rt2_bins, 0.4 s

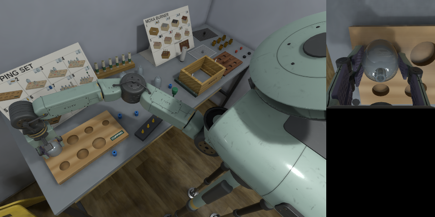R 662 470 867, 0 0 -100, 0 -100 0, 56. Base. Camera 164 408 1610, 39 -48 -79, -68 -73 11

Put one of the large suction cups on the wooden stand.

0 128 128 128 128 128 128 114 128 128 128
